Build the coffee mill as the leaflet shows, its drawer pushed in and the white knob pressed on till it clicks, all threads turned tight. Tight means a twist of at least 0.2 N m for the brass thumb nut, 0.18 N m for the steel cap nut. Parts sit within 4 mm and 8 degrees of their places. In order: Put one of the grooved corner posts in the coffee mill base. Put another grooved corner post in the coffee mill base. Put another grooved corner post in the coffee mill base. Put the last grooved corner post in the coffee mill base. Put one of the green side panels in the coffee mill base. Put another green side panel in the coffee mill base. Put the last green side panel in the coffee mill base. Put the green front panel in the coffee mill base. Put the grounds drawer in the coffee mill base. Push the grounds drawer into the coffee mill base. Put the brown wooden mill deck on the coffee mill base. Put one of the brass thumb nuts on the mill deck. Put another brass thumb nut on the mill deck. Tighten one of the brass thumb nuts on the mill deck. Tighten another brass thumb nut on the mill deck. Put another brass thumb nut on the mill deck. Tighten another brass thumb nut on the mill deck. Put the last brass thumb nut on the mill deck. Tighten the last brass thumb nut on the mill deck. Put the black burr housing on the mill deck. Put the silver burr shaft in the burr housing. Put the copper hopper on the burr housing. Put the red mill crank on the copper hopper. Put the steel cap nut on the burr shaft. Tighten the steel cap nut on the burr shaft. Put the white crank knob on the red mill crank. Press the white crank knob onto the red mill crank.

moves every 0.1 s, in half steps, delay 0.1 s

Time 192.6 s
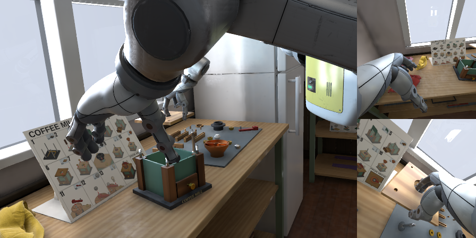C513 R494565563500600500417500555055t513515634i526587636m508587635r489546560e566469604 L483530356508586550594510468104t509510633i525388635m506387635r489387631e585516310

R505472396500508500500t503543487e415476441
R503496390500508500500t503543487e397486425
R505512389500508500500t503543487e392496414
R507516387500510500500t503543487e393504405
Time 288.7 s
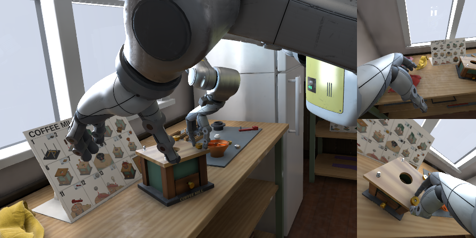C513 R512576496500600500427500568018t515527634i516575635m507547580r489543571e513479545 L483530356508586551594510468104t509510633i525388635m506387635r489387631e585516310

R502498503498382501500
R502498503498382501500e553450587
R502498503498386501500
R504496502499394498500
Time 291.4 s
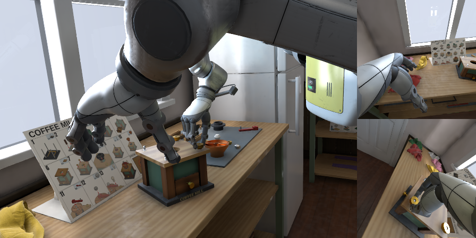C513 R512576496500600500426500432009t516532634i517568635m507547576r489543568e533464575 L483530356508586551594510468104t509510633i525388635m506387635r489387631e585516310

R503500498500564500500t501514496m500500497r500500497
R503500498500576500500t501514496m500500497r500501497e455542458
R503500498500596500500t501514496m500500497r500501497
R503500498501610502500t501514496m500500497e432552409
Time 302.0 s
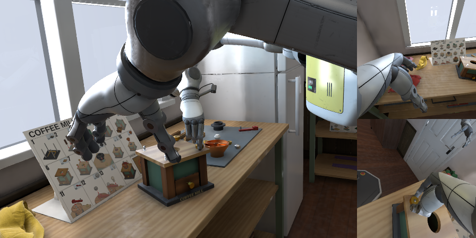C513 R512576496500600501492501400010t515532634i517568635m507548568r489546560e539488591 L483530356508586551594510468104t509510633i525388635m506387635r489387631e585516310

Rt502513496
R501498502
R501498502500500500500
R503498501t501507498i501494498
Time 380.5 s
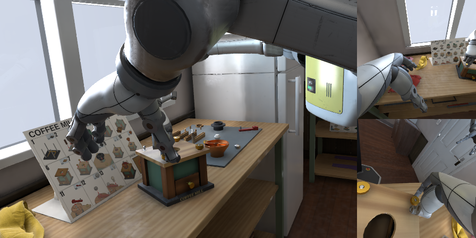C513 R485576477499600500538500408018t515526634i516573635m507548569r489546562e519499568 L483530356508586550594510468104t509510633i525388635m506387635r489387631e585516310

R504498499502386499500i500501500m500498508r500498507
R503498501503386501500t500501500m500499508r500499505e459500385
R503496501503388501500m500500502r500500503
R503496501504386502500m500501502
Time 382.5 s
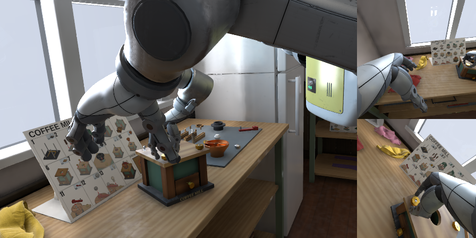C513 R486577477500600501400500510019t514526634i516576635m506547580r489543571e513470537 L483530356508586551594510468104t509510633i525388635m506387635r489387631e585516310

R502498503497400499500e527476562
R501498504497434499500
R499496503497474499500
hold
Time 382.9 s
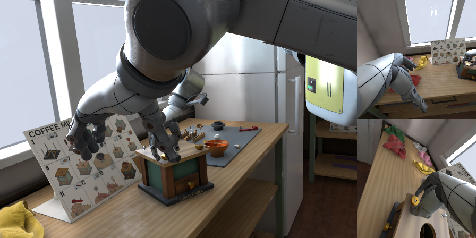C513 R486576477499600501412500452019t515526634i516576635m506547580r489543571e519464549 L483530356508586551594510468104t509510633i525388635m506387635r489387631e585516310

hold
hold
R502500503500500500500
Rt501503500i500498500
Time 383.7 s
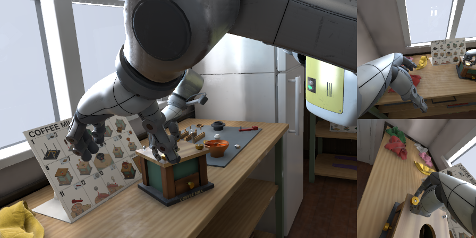C513 R486576477500600500412500452014t515530634i517573635m506547580r489543571e519464550 L483530356508586551594510468104t509510633i525388635m506387635r489387631e585516310

Ri500496500
Ri500496500
Ri500496500
R504498502t500501500i499500500
Rt500506499i500495499m500500499r500500499
Rt501512497i501490497m500500497r500500497
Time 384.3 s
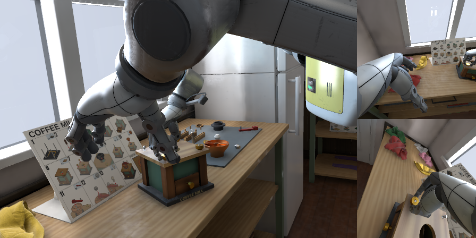C513 R486576477500600500412500452012t515530634i516569636m506547580r489543571e519464550 L483530356508586551594510468104t509510633i525388635m506387635r489387631e585516310

Rt501515496i502486495
R501498502500516500500t501513496m500500497r500500497
R501498502500554500500t501514497i502486496m500500497r500500497
R501498502498590501500t501514496m500500497r500500497
R503498501498608501500t501514496m500500497r500500497e470530426
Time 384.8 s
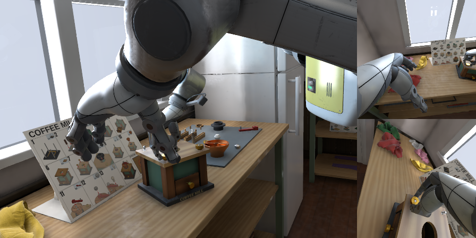C513 R485576477500600500405500468010t515531634i517567635m507548576r489543567e518466549 L483530356508586551594510468104t509510633i525388635m506387635r489387631e586516310

R503498501501614502500t501515496m500500497r500501497
R503498501503614501500t501514496m500500497r500501497
R503498501500616500500t501514496m500500497r500501497
R503498501500616500500t501514496m500500497r500501498
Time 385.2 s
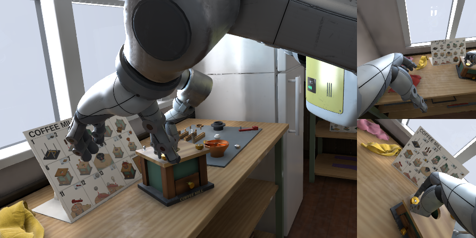C513 R485576477500600499412500548010t515532634i516567635m507548572r489544563e512473534 L483530356508586551594510468104t509510633i525388635m506387635r489387631e585516310

R503498501500616500500t501514496m500500497
R503498498500616500500t501514496m500501497r500502499e488550453
R503498498500616500500t501514496
R502498499500614500500t501514496
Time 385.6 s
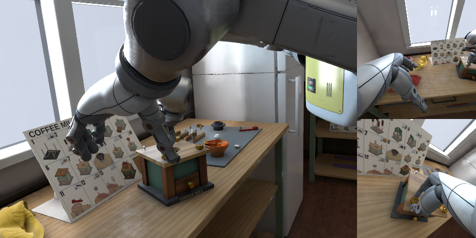C513 R485576477499600499479500598010t516532634i516568635m507548568r489546561e509483523 L483530356508586550594510468104t509510633i525388635m506387635r489387631e585516310

R502498499499616498500t501513496
R502498499497616499500t500513496
R503498501498616501500t500512497
R503498501498614501500t500512497
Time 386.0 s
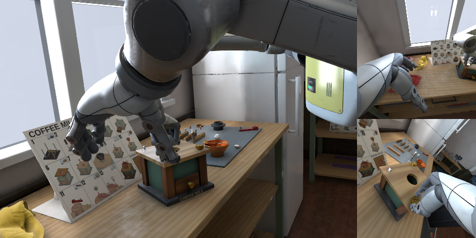C513 R485576477500600500560500580010t516533634i516569636m507549567r489547560e507494523 L483530356508586551594510468104t509510633i525388635m506387635r489387631e586516310

R502498499497614499500t500512497i502485495
R503498501497616499500t500513496
R501498502498614501500t500513496e515522584
R500498500498614501500t500513496
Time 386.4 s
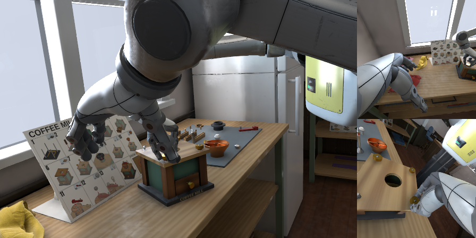C513 R486577477500600501600500506010t516532634i516568635m507549567r489547560e508503536 L483530356508586551594510468104t509510633i525388635m506387635r489387631e586516310

R500498500497616502500t500513497
R501498502497616502500t500513497
R501498502497614502500t500513497e538488597
R501498502497614502500t500514496
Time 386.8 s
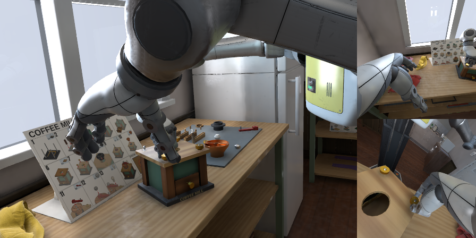C513 R486577477499600501570501429010t515532634i516568635m507549567r489547560e514504557 L483530356508586551594510468104t509510633i525388635m506387635r489387631e586516310

R501498502497612502500t500514496
R501498502497604502500t500514496
R501498502498594501500t500514496
R501498502498560501500t500514496
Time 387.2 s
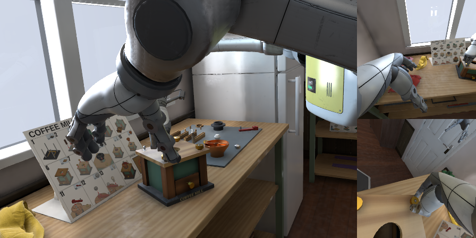C513 R486577477500600501495501400010t515531634i517567635m507549567r489547560e522493571 L483530356508586551594510468104t509510633i525388635m506387635r489387631e586516310

R501496502498524501500t500514496
Rt500515496i502487496
Rt500515496
Rt501512497i502490497
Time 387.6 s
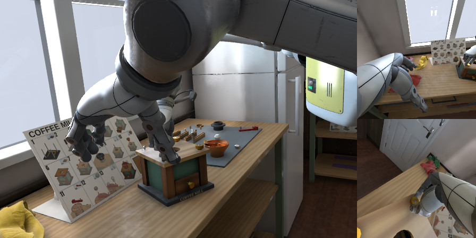C513 R485576477500600500468500405010t515531634i517567635m507549567r489547560e522483569 L483530356508586551594510468104t509510633i525388635m506387635r489387631e585516310

R502498503t500504499i501496499
R504500502500496500500t500499500i499500500
R504500502500488500500
R502500503500476500500t500499500i500500499
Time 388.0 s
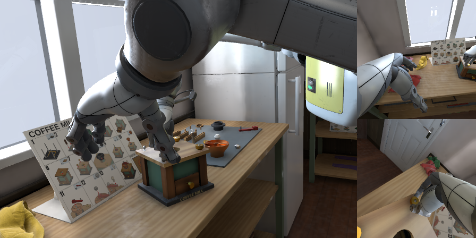C513 R486576477499600500469500405012t515530634i517568635m507549567r489547560e522483569 L483530356508586551594510468104t509510633i525388635m506387635r489387631e585516310

R502500503500444500500t500499500i500500499
R504500502500408500500t499497500i500502500
R504500502499390498500t499495500i500505500m500500502r500499503
R503500501499382498500t499497500i500505500m500496505r500498506
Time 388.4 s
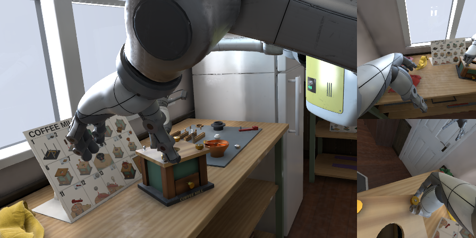C513 R486577477499600501510501400015t515529634i516571635m507549567r489547560e521498571 L483530356508586551594510468104t509510633i525388635m506387635r489387631e586516310

R502498499500382500500t500499500i500503500m500498509r500497507
R503496498503382501500m500499508r500498506e452508385
R504496499503382501500m500500503r500499505
R503498501503382501500m500500502
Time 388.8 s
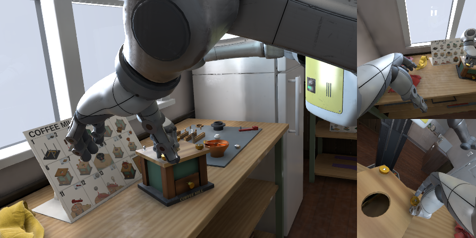C513 R486577477499600499582500443019t514526634i516575635m507546576r489544568e513505554 L483530356508586551594510468104t509510633i525388635m506387635r489387631e586516310

R501498502504380502500m500500502
R501498502504380502500
R503498501504382502500m500501502e490460413
R501498502504382502500m500501502
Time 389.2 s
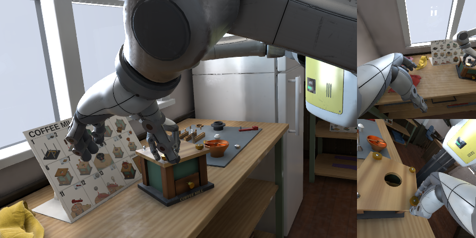C513 R486577477500600498596501528019t514526634i516575635m507546578r489543571e508502533 L483530356508586551594510468104t509510633i525388635m506387635r489387631e585516310

R501496504505382504500
R502496503504384502500
R499498503502420503500
R499498503502466503500
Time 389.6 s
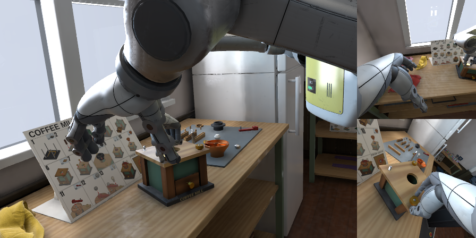C513 R486577477501600499541501591019t514526634i516575635m507547580r489543571e507492523 L483530356508586551594510468104t509510633i525388635m506387635r489387631e585516310

hold
hold
Rt500502500
Rt501505500i500496500
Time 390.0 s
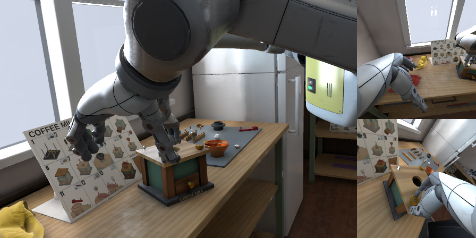C513 R486577477500600500527500596019t514526634i516575635m507547580r489543571e508490522 L483530356508586551594510468104t509510633i525388635m506387635r489387631e585516310

Rt501505500
Rt501505500i500496500
Rt501504500i500495500
Rt501504500
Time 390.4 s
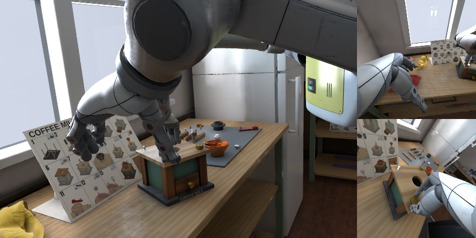C513 R486577477499600500527500596012t515531634i516572635m507547580r489543571e508490522 L483530356508586551594510468104t509510633i525388635m506387635r489387631e585516310

Rt500501500i500499500
Rt500505498i500495498
Rt501511497i502490497m500500497r500500497
Rt501515496i502486496
R502498503500504500500t501514496m500500496r500500497
R499498503500536500500t501514496m500500497r500500497
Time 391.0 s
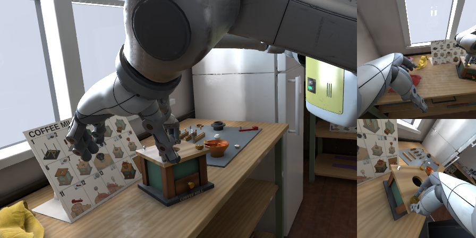C513 R486577477499600500527500596009t516533634i517569635m507547578r489543569e508490522 L483530356508586551594510468104t509510633i525388635m506387635r489387631e585516310

R498498504498576501500t501514496m500500497r500500497
R498498504498598501500t501514496m500500497r500500497
R499498506498606501500t501514496m500500497r500501497
R501498504498606501500t501513496m500500497r500501497
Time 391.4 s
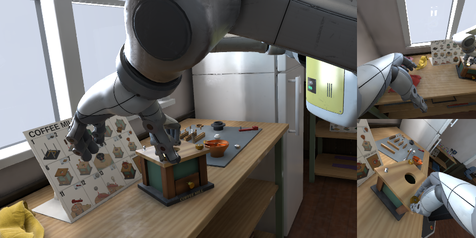C513 R485577477499600500568500574008t516533634i516569635m507547574r489543565e507496524 L483530356508586551594510468104t509510633i525388635m506387635r489387631e585516310

R501498504497606499500t501513496m500500497r500501497
R501498504497606499500t501513496m500500497r500501498
R501498504497608499500t501513496i502486496m500501497e513518578
R501498504497608499500t500513496r500502499
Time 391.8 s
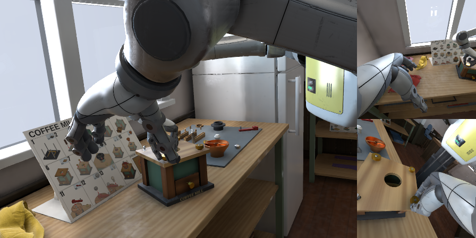C513 R485577477499600500600501505008t516534634i516570635m507547570r489545561e508503537 L483530356508586551594510468104t509510633i525388635m506387635r489387631e586516310

R502498503498608501500t500513496m500501499
R502498503498606501500t500513496
R502498503497606499500t500513496
R501498504497608499500t500513496
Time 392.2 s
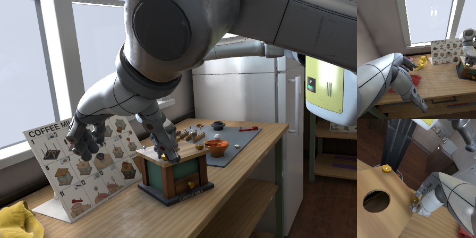C513 R485577477499600501574501433009t516533634i516569635m507548568r489547560e514504556 L483530356508586551594510468104t509510633i525388635m506387635r489387631e586516310

R502498503497608502500t500513496
R502498503497606502500t500513496
R501498502497602502500t500513496
R501496502497570502500t500514496i502487496
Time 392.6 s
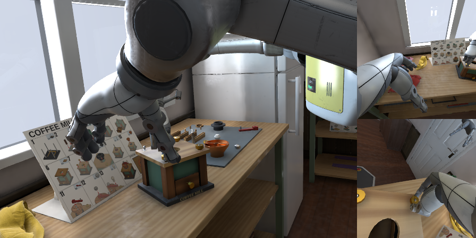C513 R485577477500600501504501400009t516533634i516569635m507548568r489547560e521497571 L483530356508586551594510468104t509510633i525388635m506387635r489387631e586516310

R501496502497530502500t501514496
Rt501514496
Rt501514496
Rt500512497i501490497
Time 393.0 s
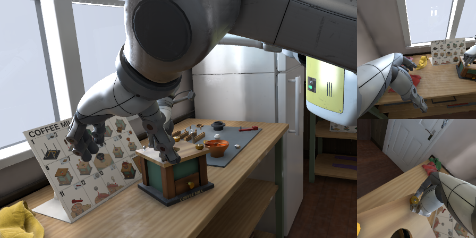C513 R485577477499600500472499404009t516533634i517568635m507548568r489547560e523487571 L483530356508586551594510468104t509510633i525388635m506387635r489387631e585516310

Rt500505499i500496499
R503498501500498500500t500499500i501500500
Ri500501500
R503500501500496500500
R503500501502464499500t500499500i500501500
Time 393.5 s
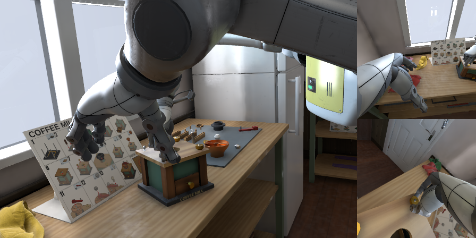C513 R485577477500600500473499404012t515531634i517570635m507548568r489547560e522487571 L483530356508586551594510468104t509510633i525388635m506387635r489387631e585516310

R504498502502422499500t500498500i500502500
R502500503500398500500t499497500i500503500
R503500501498392501500
R503498498497422499500
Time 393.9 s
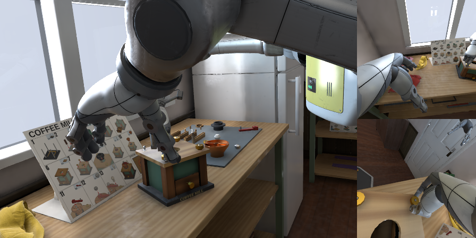C513 R485577477499600501520501402016t515529634i517573635m507548568r489547560e520501570 L483530356508586550594510468104t509510633i525388635m506387635r489387631e586516310

R504496499499464498500i500501500m500499502r500499502
Rt500499500i500501500m500499506r500498505
Ri500501500m500498508r500499506
R502500503i500501500m500499508r500499506
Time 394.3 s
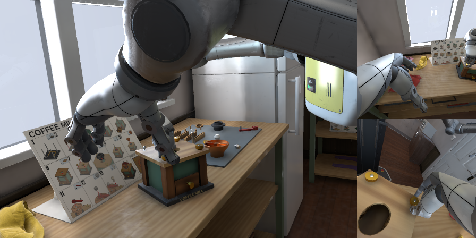C513 R485576477500600499553500415017t515527634i517574635m507547570r489546563e517505564 L483530356508586551594510468104t509510633i525388635m506387635r489387631e586516310

Rm499500506r500499505
Rr500498504
R503500501
R503500501m500501501
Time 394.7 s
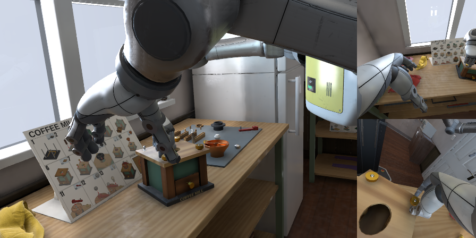C513 R485577477500600500553500415018t515526634i517575635m507546579r489544570e517505564 L483530356508586551594510468104t509510633i525388635m506387635r489387631e586516310

Rr500500501
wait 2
Rt500503500i499499500
Rt501505500i500496500
Rt501505500i500496500
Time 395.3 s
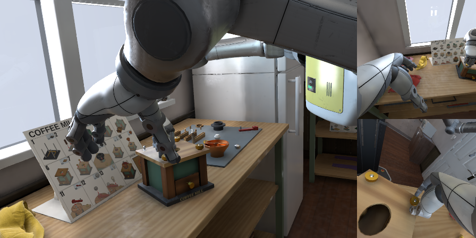C513 R485577477500600500553500415017t515528634i516575635m507547580r489543571e517505563 L483530356508586551594510468104t509510633i525388635m506387635r489387631e586516310

Rt501505500i500496500
Rt500499500i500496500
Rt500499500i500496500
Ri500496500
Ri500495500
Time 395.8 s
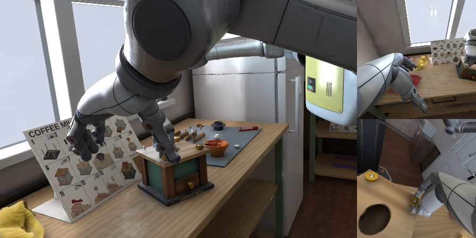C513 R485577477500600500553500415013t515529634i517569636m507547580r489543571e517505563 L483530356508586551594510468104t509510633i525388635m506387635r489387631e586516310

Rt500504499i500497499
Rt501510498i501492498m500500498r500501498
Rt501515496i502488496m500500496r500500497
Rt501515496i502487495r500500497
R502500503501512502500t501515496i502486495m500500497r500500497
R502498503501544502500t501515496m500500497r500500497
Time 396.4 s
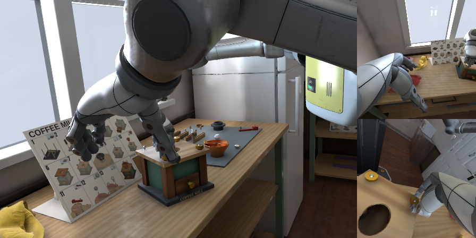C513 R485577477500600499553500415010t515531634i517567635m507547576r489543569e517505563 L483530356508586551594510468104t509510633i525388635m506387635r489387631e586516310

R502498503500572500500t501514496m500500497r500500497e522472543
R502498506498586501500t501515496m500500497r500500497
R502498506498578501500t501515496i502487496m500500497r500501497
R502498503497546499500t501514496m500500497r500501497
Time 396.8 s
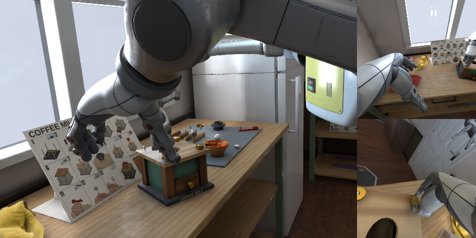C513 R485577477499600501511501401010t515532634i517567635m507548573r489544565e521499571 L483530356508586551594510468104t509510633i525388635m506387635r489387631e586516310

Rt501514496m500500497r500501497
Rt501514496m500500497r500501498
Rt501515496m500501498
Rt501510498i501491498
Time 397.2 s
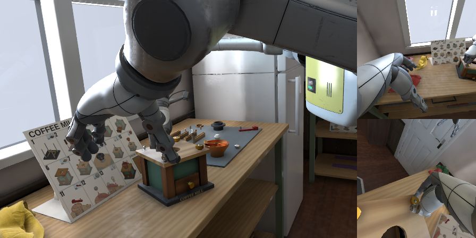C513 R486577477500600500491500400010t515531634i517568635m507548569r489545561e522495573 L483530356508586551594510468104t509510633i525388635m506387635r489387631e585516310

Rt500502500i500498500m500500501
Rt500499500i500501500r500499501
R501500502501500502500
R501500502501494502500t500499499i500500499
R501498502500480500500t500499500i500501500
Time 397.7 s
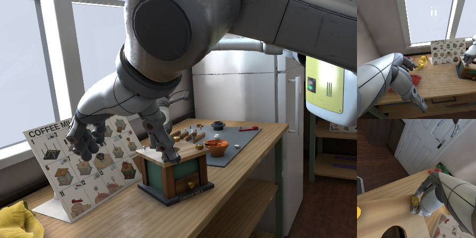C513 R485577477499600500492500400013t515530634i518569635m507548569r489544562e522494573 L483530356508586551594510468104t509510633i525388635m506387635r489387631e585516310

R501498502500472500500t500496500i500503500
R501498502500480500500i500504500
Ri500503500m500500501
Ri499502500m500499505r500499504
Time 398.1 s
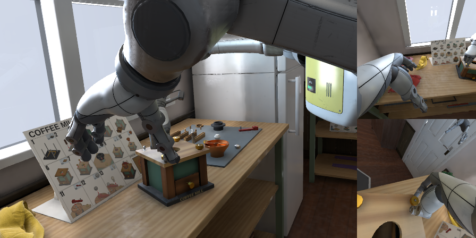C513 R485577477500600500506500400018t515526634i517573635m507548569r489544562e522498572 L483530356508586551594510468104t509510633i525388635m506387635r489387631e585516310

Ri499501500m500500506r500499506
Ri499501500m500500507r500499506
Rm500500502r500500505
Rm500500502
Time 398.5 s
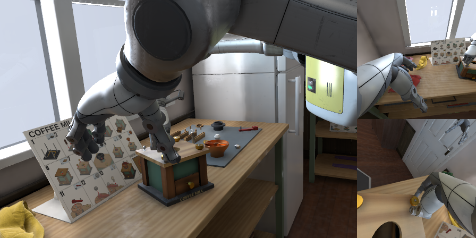C513 R485577477500600500506500400019t515526634i516575635m507547576r489543568e522498572 L483530356508586551594510468104t509510633i525388635m506387635r489387631e586516310

R504498502m500500502r500500502
Rm500499503
Rm500500502r500500501
Rm500500502
hold
